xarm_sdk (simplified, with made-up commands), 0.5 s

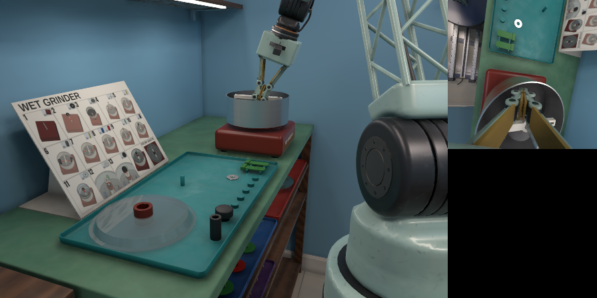R 457 -632 176, 33 0 -94, 94 3 33, 0. Base. Camera 118 536 408, 35 -88 -31, -93 -37 0
arm.set_servo_cartesian([457.3, -631.6, 176.0, 160.5, 0.3, 91.5])
arm.set_gripper_position(0)
base.move(0.0, 0.0, 0.0)

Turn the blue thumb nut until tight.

arm.set_servo_cartesian([474.4, -631.4, 180.3, 160.9, 0.1, 91.4])
arm.set_gripper_position(2)
base.move(-0.1, -0.1, 0.0)
